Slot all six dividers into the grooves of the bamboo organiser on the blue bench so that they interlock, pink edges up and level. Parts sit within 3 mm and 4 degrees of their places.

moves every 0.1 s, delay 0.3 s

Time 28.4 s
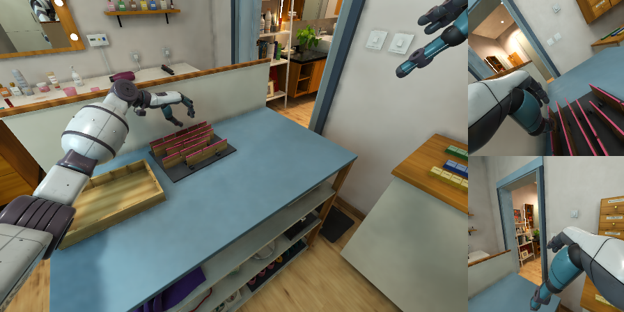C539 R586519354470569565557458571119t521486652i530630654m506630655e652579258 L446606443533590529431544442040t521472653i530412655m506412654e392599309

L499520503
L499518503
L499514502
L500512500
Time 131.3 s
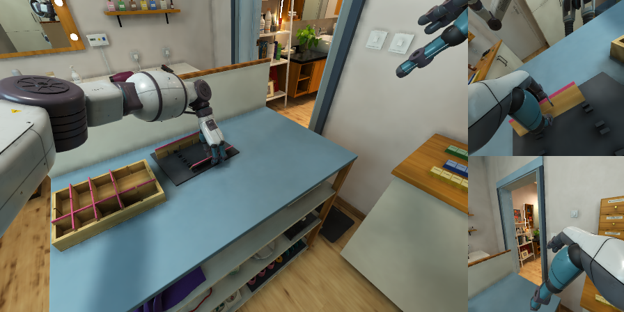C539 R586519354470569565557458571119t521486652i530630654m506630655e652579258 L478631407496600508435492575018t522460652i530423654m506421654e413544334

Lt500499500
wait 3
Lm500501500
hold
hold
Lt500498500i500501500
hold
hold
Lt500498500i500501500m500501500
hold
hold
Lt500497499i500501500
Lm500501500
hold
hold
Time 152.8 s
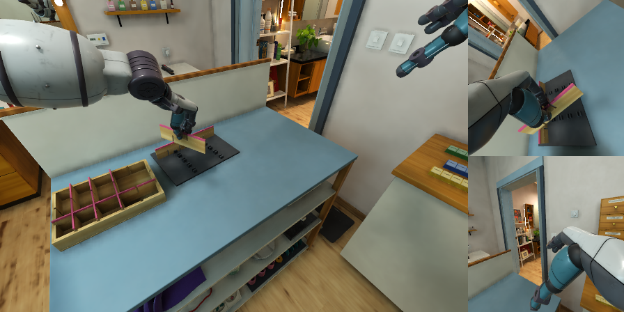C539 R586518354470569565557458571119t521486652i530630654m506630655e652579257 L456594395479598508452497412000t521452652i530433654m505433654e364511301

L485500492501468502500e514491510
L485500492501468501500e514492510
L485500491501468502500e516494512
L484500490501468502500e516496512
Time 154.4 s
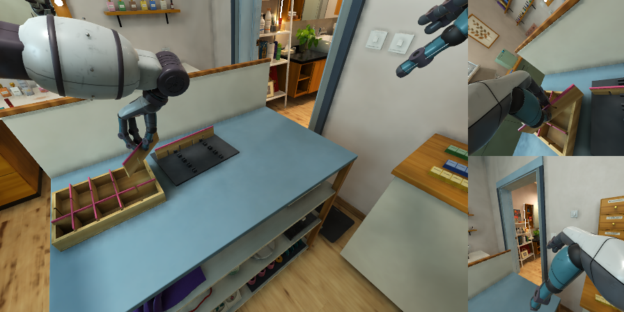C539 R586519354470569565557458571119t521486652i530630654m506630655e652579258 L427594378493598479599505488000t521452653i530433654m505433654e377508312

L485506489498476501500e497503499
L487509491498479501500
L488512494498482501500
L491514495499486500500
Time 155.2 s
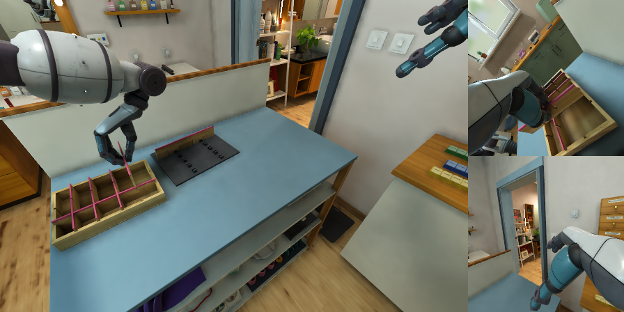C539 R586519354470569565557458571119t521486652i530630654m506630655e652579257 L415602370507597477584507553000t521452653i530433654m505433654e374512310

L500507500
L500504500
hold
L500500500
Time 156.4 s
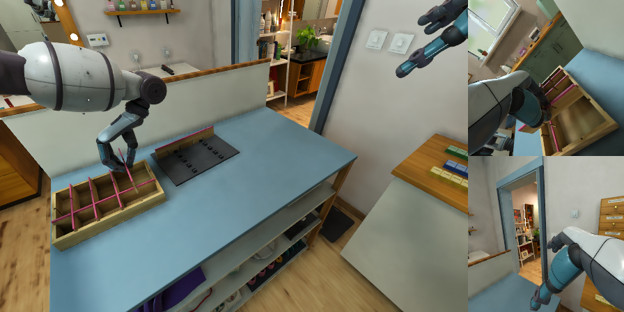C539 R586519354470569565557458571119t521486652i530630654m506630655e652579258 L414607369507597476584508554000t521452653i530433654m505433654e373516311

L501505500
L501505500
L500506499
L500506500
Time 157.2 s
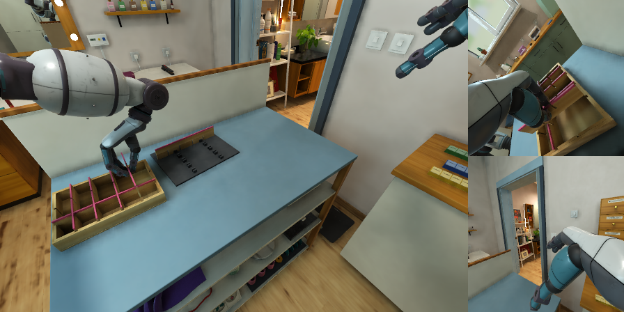C539 R586519354470569565557458571119t521486652i530630654m506630655e652579258 L415612369507597476583508555000t521452653i530433654m505433654e375518313

L500503501499500499500
L499503500499499499500
hold
L500502500500500500500
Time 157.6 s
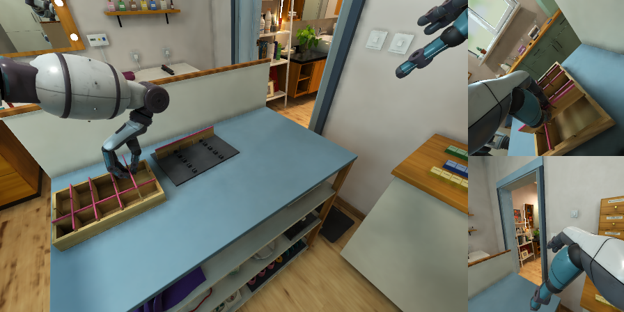C539 R586519354470569565557458571119t521486652i530630654m506630655e652579258 L414615369507597476583508555000t521452653i530433654m505433654e375519313

L501502501500501500500
L500501501
L499501501
L498502501501499500500
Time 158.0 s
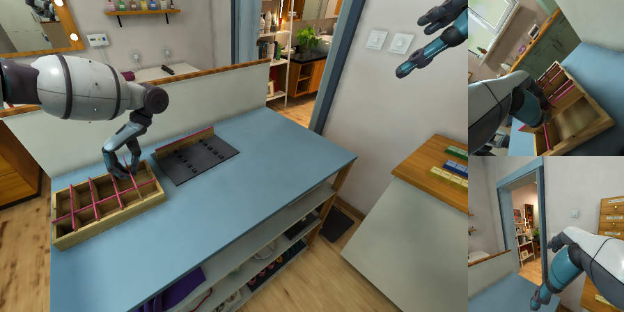C539 R586519354470569565557458571119t521486652i530630654m506630655e652579257 L414616369508596475583508556000t521452653i530433654m505433654e375519313

L499502501501500501500
L499501500501501501500
L500501500
L501502500501499501500
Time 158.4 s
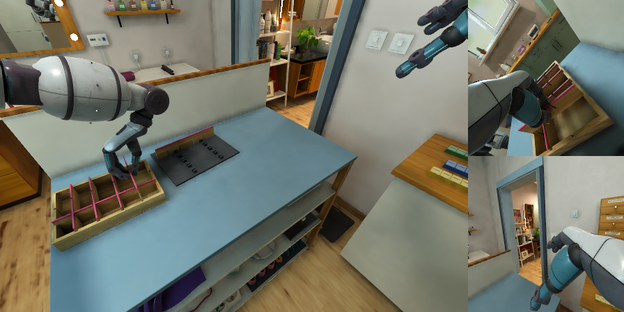C539 R586519354470569565557458571119t521486652i530630654m506630655e652579257 L414616370508597475583507555000t521452653i530433654m505433654e375520314

hold
L501502500501500500500
L500503499501500500500
L500503499501500501500
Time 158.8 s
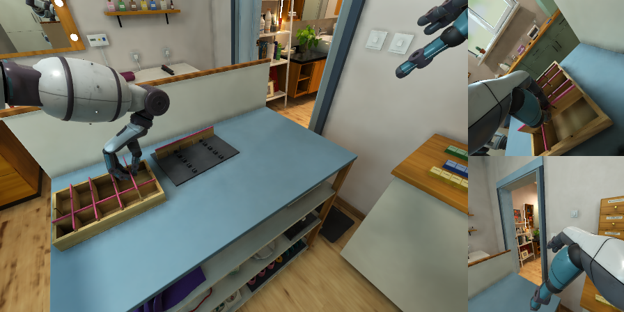C539 R586519354470569565557458571119t521486652i530630654m506630655e652579258 L414617370507597476583508555000t521452653i530433654m505433654e375520314

L500503499t502484494
hold
L500500500
hold
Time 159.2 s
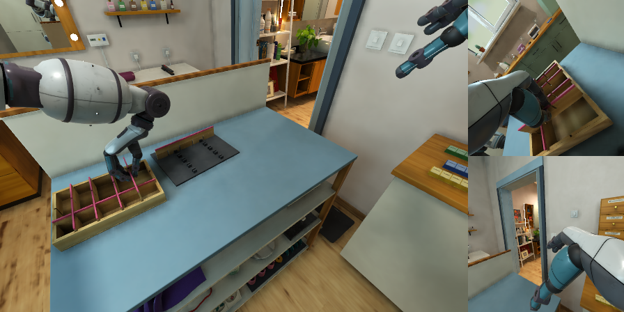C539 R586519354470569565557458571119t521486652i530630654m506630655e652579258 L414618370506597478583508556000t521452653i530433654m505433654e375520314

hold
L500502500
L500505500500500499500
L500508500
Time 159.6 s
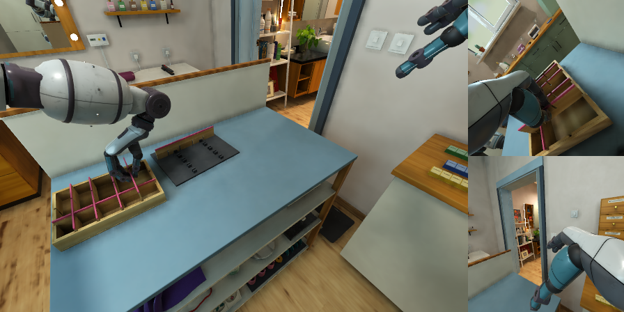C539 R586519354470569565557458571119t521486652i530630654m506630655e652579258 L414619369506597478583508556000t521452652i530433654m505433654e375520314

L500510500
L500510500
L500509500e501502502
L500507500501500500500e502501502
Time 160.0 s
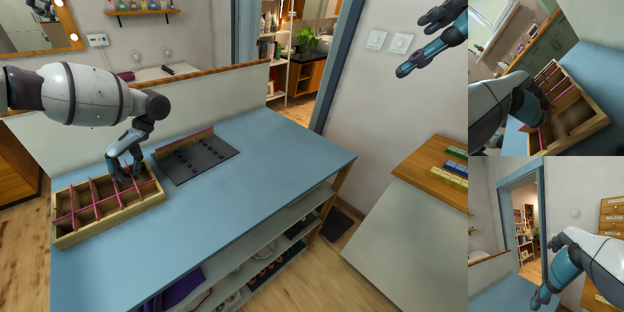C539 R586519354470569565557458571119t521486652i530630654m506630655e652579258 L414621369506597478583507556000t521452652i530433654m505433654e375521314

L500506500e500501501
L500505500e501501501
L500503500
L500501500
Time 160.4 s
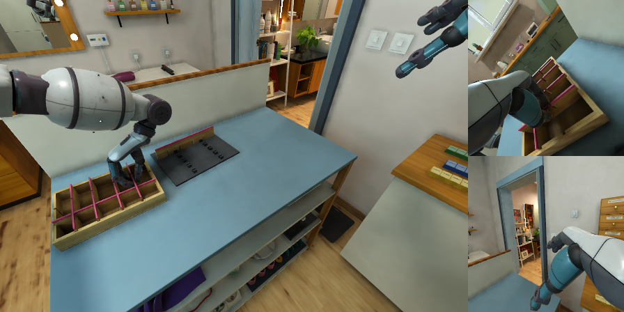C539 R586519354470569565557458571119t521486652i530630654m506630655e652579257 L414625369506597478583507556000t521452652i530433654m505433654e376523315

L500501500
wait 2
Lt500492498i499506498m501503499
L500500500t500501500i500501500m500501500
Li500499500m500499500
L500499500
Lt500500499i500499500m500499500
L500498500t500501500i500499500m500499500
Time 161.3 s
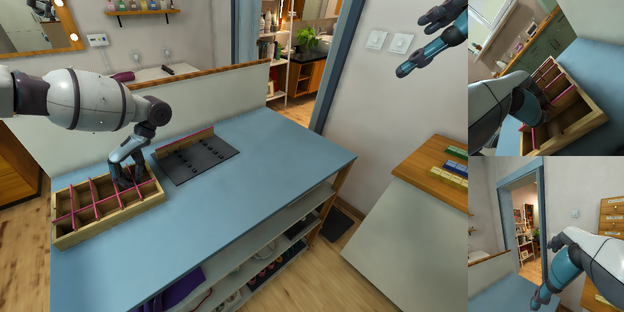C539 R586519354470569565557458571119t521486652i530630654m506630655e652579258 L414626369506597479583507556001t521454653i530433655m506432655e376523315

L500493500t500504500i500496500m500496500
L501487501
L503479505i500496500m500496500
L506473510501502501500
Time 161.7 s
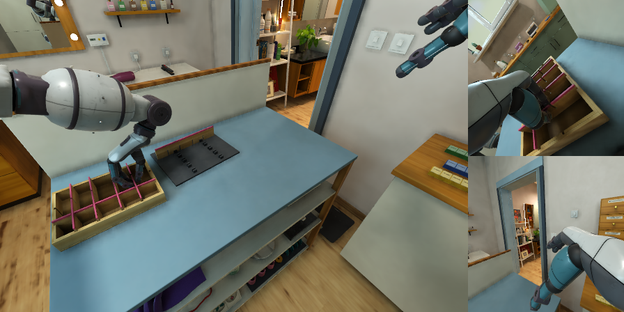C539 R586519354470569565557458571119t521486652i530630654m506630655e652579258 L414625369506597479583507556004t521455653i530431655m506431655e376523315

L513471521505511504500m500498500e515481506
L520473530509521506500i500499500e523477510
L524479534511526507500e524479510
L523485535511528506500e521482508
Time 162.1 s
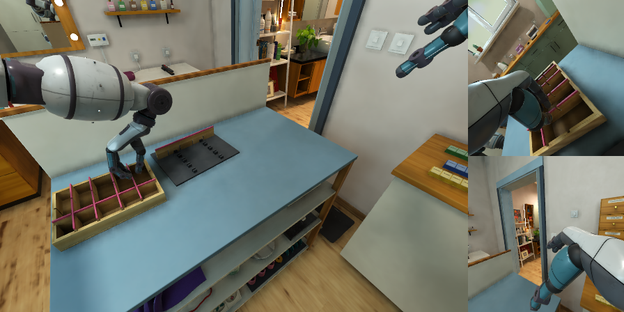C539 R586519354470569565557458571119t521486652i530630654m506630655e652579258 L416615373505598480584506553011t521458653i530427654m506426654e376519314

L522491536509530503500
L520494536507531501500t500500501
L520497536502532500500e511493504
L521498538497531500500e513496506
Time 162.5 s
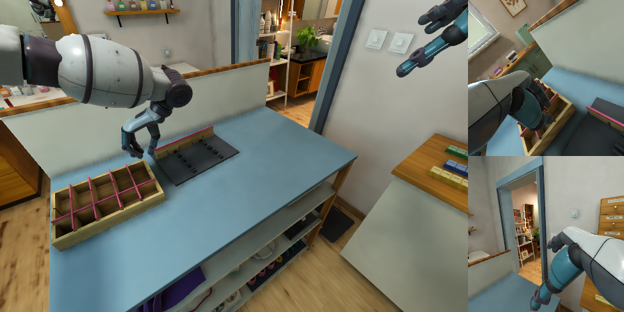C539 R586519354470569565557458571119t521486652i530630654m506630655e651579258 L425606389492600496598509517012t521458653i530426654m506425654e385510318

L522500539492530502500e514511511
L522502539488529504500e519515514
L522505540486527506500e532511518
L523506540485525508500e539516521
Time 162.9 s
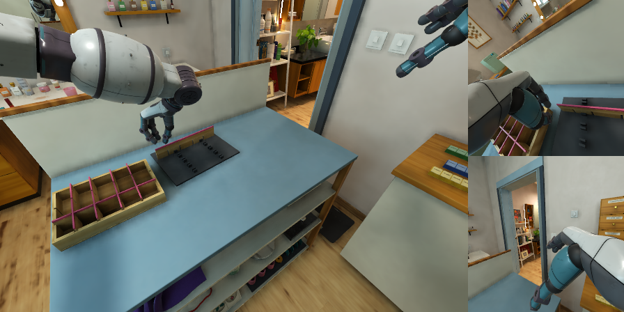C539 R586518354470569565557458571119t521486652i530630654m506630655e652579258 L435605405490600498595509471012t521458654i530426654m506425654e392508321

L523510535486521509500e538524520
L519515530489517509500e539522517
L514515523494512507500e531516512
L509512516498507504500
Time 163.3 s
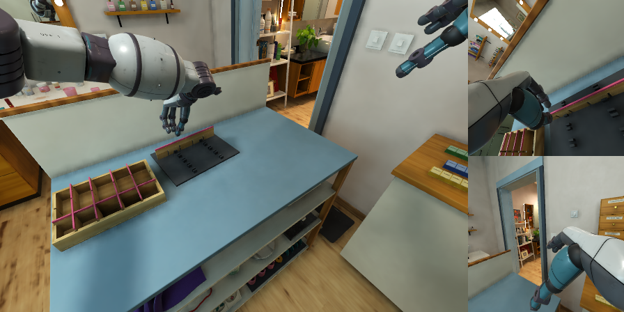C539 R586519354470569565557458571119t521486652i530630654m506630655e652579258 L444607421476595482576507435012t521458654i530426654m506425654e405514329

L504512508499504502500
L502509503
L501505501
hold
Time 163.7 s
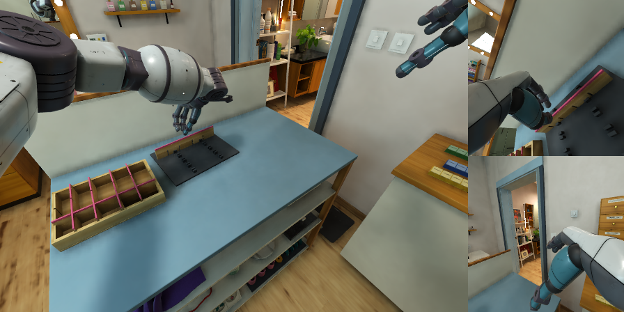C539 R586519354470569565557458571119t521486652i530630654m506630655e652579257 L448612430465591477565506424012t521458654i530426654m506425654e418522334

hold
hold
L499504503
L500509505501501499500
L501512504
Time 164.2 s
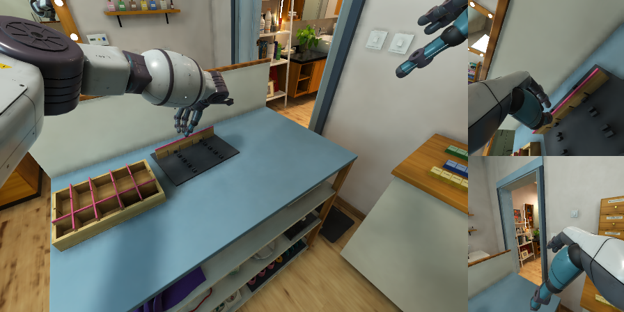C539 R586519354470569565557458571119t521486652i530630654m506630655e652579258 L449614430464591478564507423012t521458654i530426654m506425654e420524335

L500512502
L500513500
L500512500
L500511500e503504501
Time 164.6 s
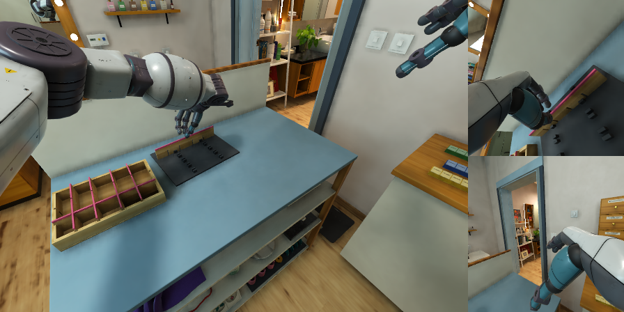C539 R586519354470569565557458571119t521486652i530630654m506630655e652579258 L449617432465591479563507423012t521458654i530426654m506425654e420526335

L500510500
L500508500
L500506500e499507501
L500503500e498507501
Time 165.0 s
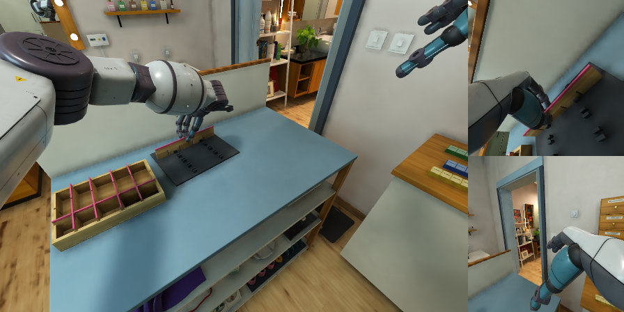C539 R586519354470569565557458571119t521486652i530630654m506630655e652579258 L449623432465591479563507423012t521458654i530426654m506425654e421529336

hold
hold
hold
Lt500497500i500501500m500502500
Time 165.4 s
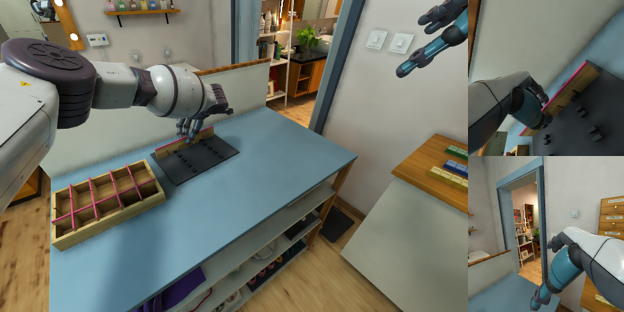C539 R586519354470569565557458571119t521486652i530630654m506630655e652579258 L449625432465591479563507423012t521458654i530426654m506425654e421531336

Lt500494500i500504500m500505500
L500500500t500494500m500505500
Lt500494500i500505500m500505500
Lt500495500i500505500m500505500
Lt500500499i500505500m500500499
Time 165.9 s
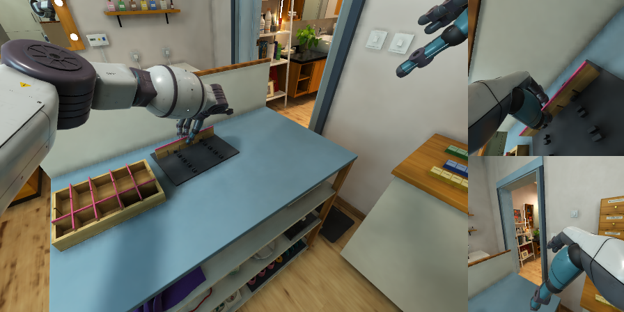C539 R586519354470569565557458571119t521486652i530630654m506630655e652579258 L449625432465591479563507423008t521456654i530427655m506427655e421532336

Lt501494498i499503499m500502499
Lt501486495i499506497m501504498
Lt502479493i499509496m501507498
Lt502479492i500511495m501507497
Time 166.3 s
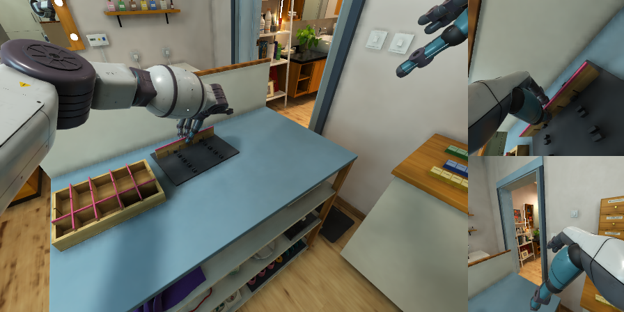C539 R586519354470569565557458571119t521486652i530630654m506630655e652579258 L449625432465591479563507423001t521453654i530432655m505431655e421531336

Lt502480493
hold
hold
L500495500
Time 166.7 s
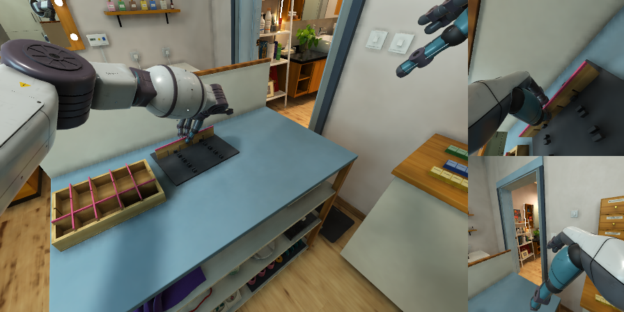C539 R586519354470569565557458571119t521486652i530630654m506630655e652579258 L449625432465591479563507423000t521451653i530432654m506431655e421532336

L500489500
L500481500
L500474499
L499464499e496479497
L497460495e493475496
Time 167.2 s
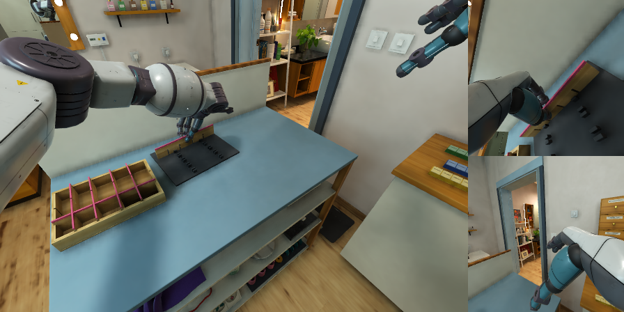C539 R586519354470569565557458571119t521486652i530630654m506630655e652579258 L449623432465591479563507423000t521450653i530432654m506431655e420530336

L486463481e472473489
L472474465499501500500e454474481
L463481458499501500500
L461491453498501500500
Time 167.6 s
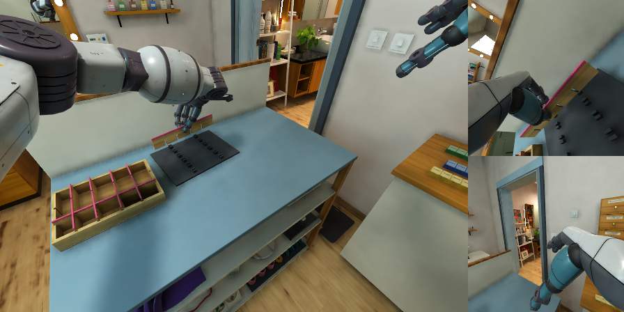C539 R586518354470569565557458571119t521486652i530630654m506630655e652579258 L448608431465591480563507423000t522450653i530432654m506431655e418522334

L462496452498501500500e446490471
L462499452498502500500e449491469
L462501453e450494466
L462501452498501500500e452500465
